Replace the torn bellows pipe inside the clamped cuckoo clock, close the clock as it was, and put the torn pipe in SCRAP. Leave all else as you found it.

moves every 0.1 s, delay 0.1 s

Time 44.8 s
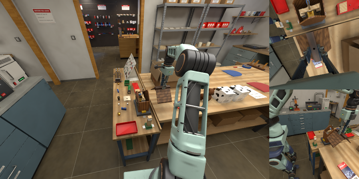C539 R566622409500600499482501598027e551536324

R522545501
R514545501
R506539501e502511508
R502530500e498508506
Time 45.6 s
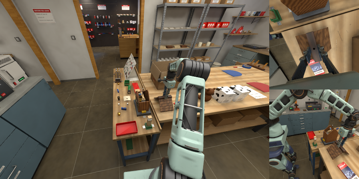C539 R573649410500600500482500598027e555545330

hold
R500500500501500500540
R500500500501500500540
R500499500500500500540
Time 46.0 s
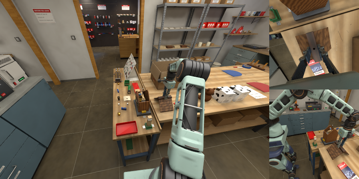C539 R573649410500600500482500598038e555544330

R500498500500500500540
R500491500500500500540
R499480500500500500540
R494468500500500500527
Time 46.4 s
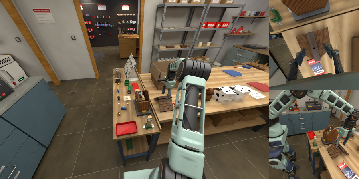C539 R572645410500600500482500598094e555543329

R486462499
R472466498
R459476498
R450488498
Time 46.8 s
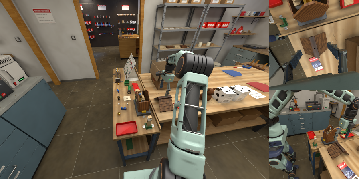C539 R561631409500600501482499598106e549536325

R448495498
R448497498
R447498498
R448498498
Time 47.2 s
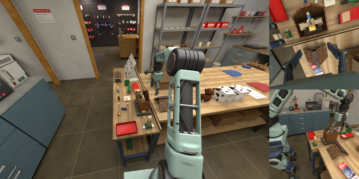C539 R538629409500600500482500598106e539533324

R451497498
R462498498
R474499499
R488500500
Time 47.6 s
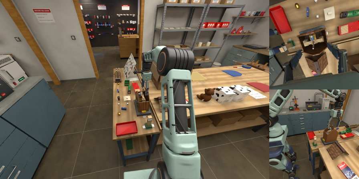C539 R520628408501600500482500598106e532532324

R496500500
hold
hold
hold
R500508499
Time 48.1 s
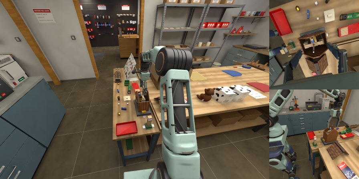C539 R520628408500600500482500598106e532532324

R499517498
R499523499
R499524500
R500520500
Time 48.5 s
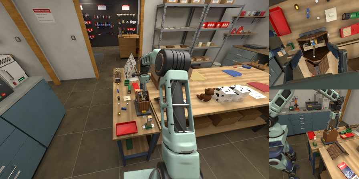C539 R519637407500600500482500598106e531534326

R500514500
R501506500
R500502500
R500500500
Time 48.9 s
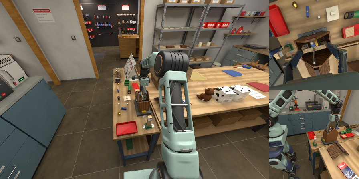C539 R519641407500600500482500598106e531536327

hold
R500500500500500500460
R500500500500500500460
R500500500500500500460
R500500500500500500460
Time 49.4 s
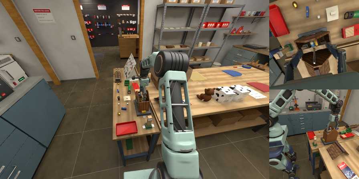C539 R519641407500600500482500598091e531536327

R500500500500500500490
R500500500500500500490
R500498500500500500490
R500489500
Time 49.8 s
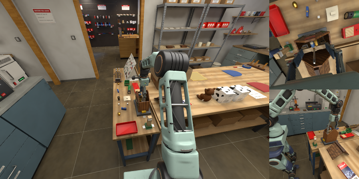C539 R519641407500600500482500598091e531535327

R500479500
R500471500
R500467500
R500466499
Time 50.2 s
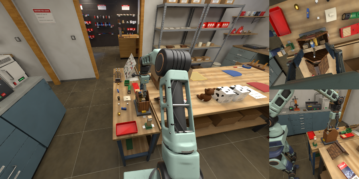C539 R519631407500600500482500598091e532532324

R500466499499501500500
R497466498499505500500
R492470493500510500500
R479485481500516500500
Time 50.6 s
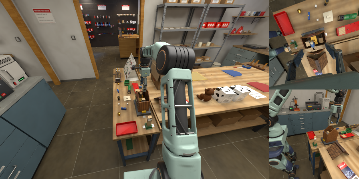C539 R518616407500600500488500599091e530528320

R467503470500522500500
R461513465500523500500
R460515464499523500500
R462516464499523500500
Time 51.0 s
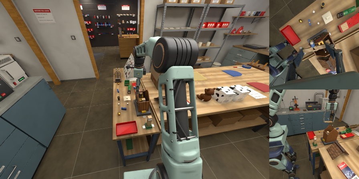C539 R504617394500600501520499598091e524521310

R462520466500524500500
R464526468500526501500
R468533472499527501500
R474541478499528501500
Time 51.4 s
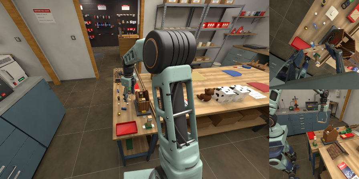C539 R488627379500600500555500584091e516519305

R481547484500528500500
R489552490500526500500
R494554495500525500500
R498555499500524501500
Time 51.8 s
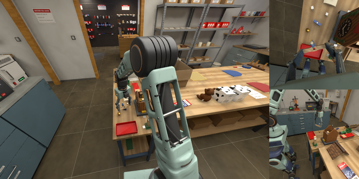C539 R481648373500600500584500555091e508525311

R500554500501523501500
R500550500501521500500e480524518
R499545500501518500500e481525516
R499534501501510500500e488520513
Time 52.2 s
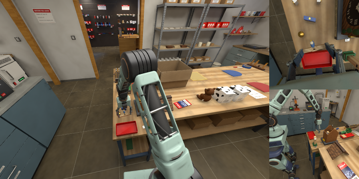C539 R480674372500600500598500521091e500536320

R501524501e494514510
R500516500
R500511499500500500500
hold
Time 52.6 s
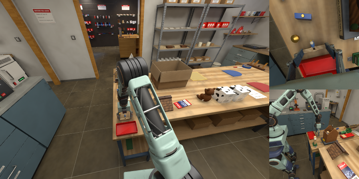C539 R480682372500600500598500518091e498541323

R500501500
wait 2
R500501500
R500503500
hold
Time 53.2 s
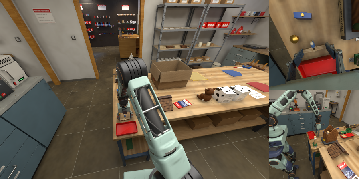C539 R480683373500600500598500518091e498541324

hold
R500501500500500500515
R500500500
hold
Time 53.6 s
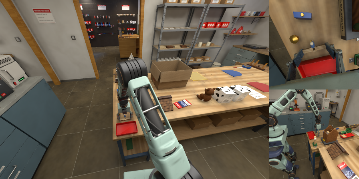C539 R480683373500600500598500518097e498541324

R500498500
R500491499
R500482499
R500472500
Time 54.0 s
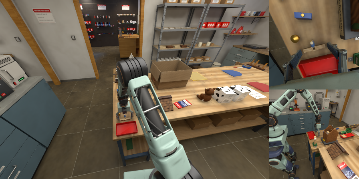C539 R480677372500600500598500518106e499539322

R500464500
R500457500
R500452500
R501449500
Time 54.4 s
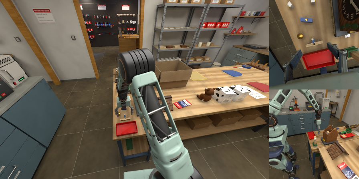C539 R480660372500600501598500518106e502529313

R501448500
R501449501
R503450503
R507452508
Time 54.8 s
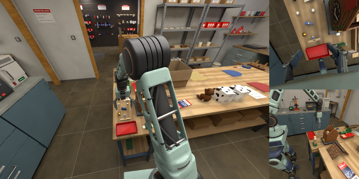C539 R481638373500600501598500518106e508520303

R511453514
R517460521
R522467528
R527476533
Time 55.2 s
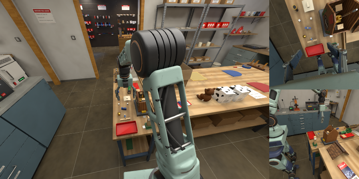C539 R488619382500600501598500518106e512518303

R530484537
R531491539
R532496540
R532498540
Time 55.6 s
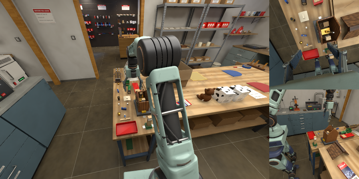C539 R503614401500600500598500518106e516525314

R532499540
R531501539
R529503536
R520509525
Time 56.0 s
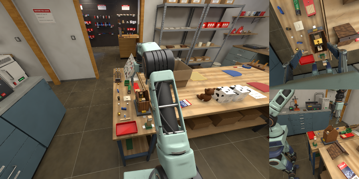C539 R515614415500600499598500518106e520537328

R509514512
R502510504
hold
hold
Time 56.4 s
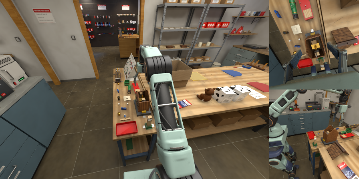C539 R518618418500600500598500518106e522541331

R500500500
hold
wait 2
R499504500500500500460
R499509499500500500460
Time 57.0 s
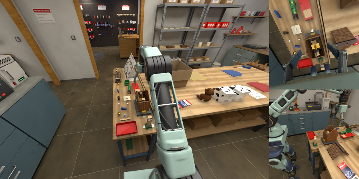C539 R518620418500600500598500518104e521540331

R499511499500500500460
R499510499500500500460
R499510500500500500460
R500511500500500500463
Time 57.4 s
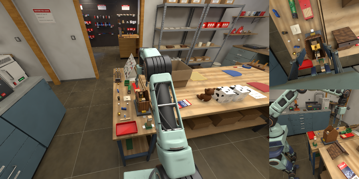C539 R517624418500600500598500518061e521541331

R500511500
R500511500
R500515500
R500521500
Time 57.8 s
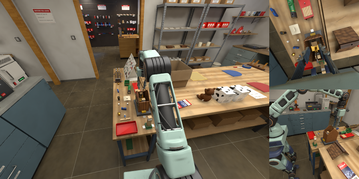C539 R517630418500600500598500518038e521542331

R500528500
R500531501
R500526501
R501518501
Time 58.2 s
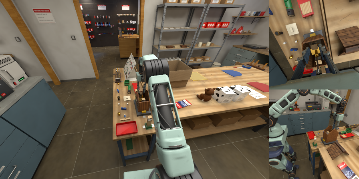C539 R517641418500600500598500518038e520545334

R501508499
R500503499
hold
hold
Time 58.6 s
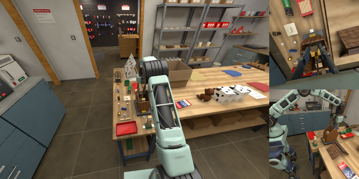C539 R517644418500600500598500518038e520546334

R500500500500500500488
hold
hold
hold
R500498500
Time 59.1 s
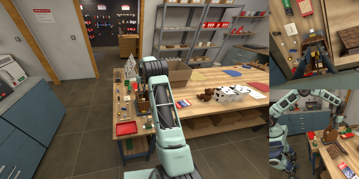C539 R517644418500600500598500518029e520546334

R500488500500500500496
R500476500
R501465500
R501458500
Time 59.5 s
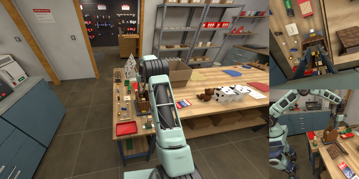C539 R517634418500600501598500518029e521543332

R500455500
R500456500
R500455500
R500455499
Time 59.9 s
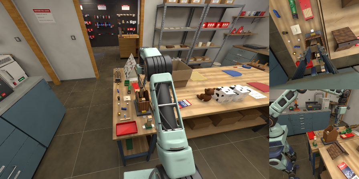C539 R517617418500600500598500518029e522540330

R499452499
R496450496
R483462485
R472477472
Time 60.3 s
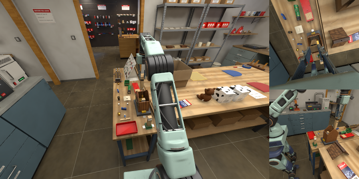C539 R516596417500600501598500517029e521537328

R476491459
R489500451
R502508448
R509513449
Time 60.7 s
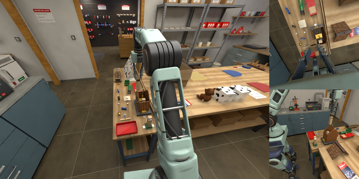C539 R508594396500600501598500518029e520519307

R510522451
R510529455
R508537462
R506543470
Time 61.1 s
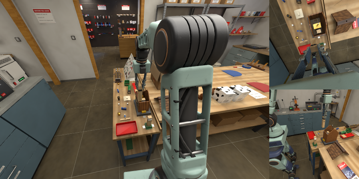C539 R512604378500600501598500518029e524511291

R504549479
R503552487
R502553493e492508517
R500553498
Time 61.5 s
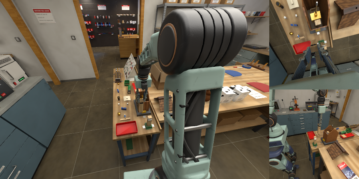C539 R514625369500600500598500518029e522512294

R499551500
R500544501
R501533500
R500522499
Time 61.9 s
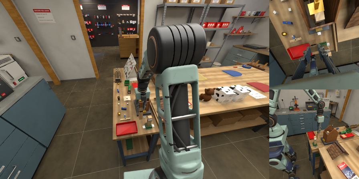C539 R514648369500600500598500518029e519518304

R499514500
R500510500
R500505500
hold
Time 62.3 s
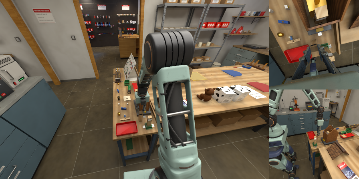C539 R514652369500600500598500518029e519519307

hold
R500501500500500500515
hold
R500500500
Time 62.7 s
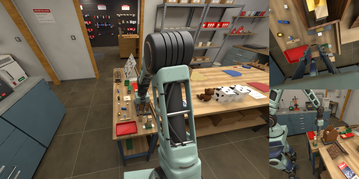C539 R514653369500600501598500518036e519519307

R500498500
R500490500
R502482499
R510476492
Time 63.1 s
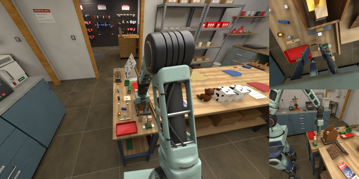C539 R514650369500600500598500518044e520518304

R520476485
R530482479
R536489476499500500500
R530494479
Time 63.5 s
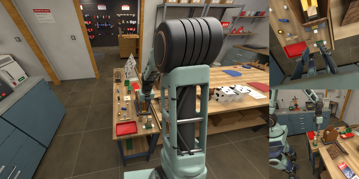C539 R524641362500600501598500518044e526512294

R520497486
R510499493
hold
hold
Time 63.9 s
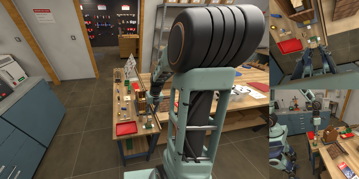C539 R532639356500600500598500518044e528510291

hold
hold
R498508500
R496516499
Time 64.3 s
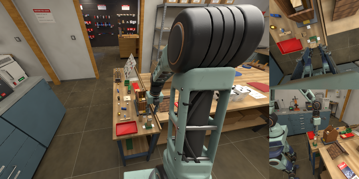C539 R531640357500600500598500518044e527511292

R497521500
R499522500
R500519500
R500513500
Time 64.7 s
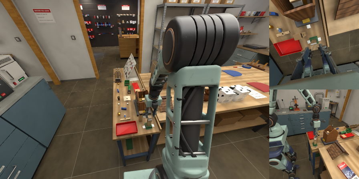C539 R530650356500600500598500518044e526514298

R500506500
hold
hold
hold
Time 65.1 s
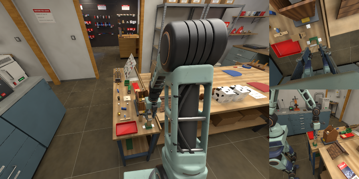C539 R530652356500600500598500518044e526514299

hold
R500500500500500500482
hold
hold
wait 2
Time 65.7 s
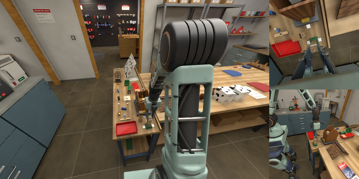C539 R530652356500600500598500518029e526514299

hold
R500495500500500500496
R500485500
R500473500
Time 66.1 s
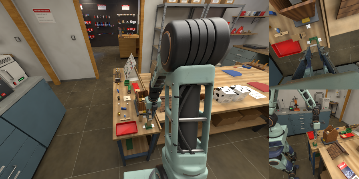C539 R531649356500600500598500518029e527513297

R500463500
R500455500
R500450499
R499447501
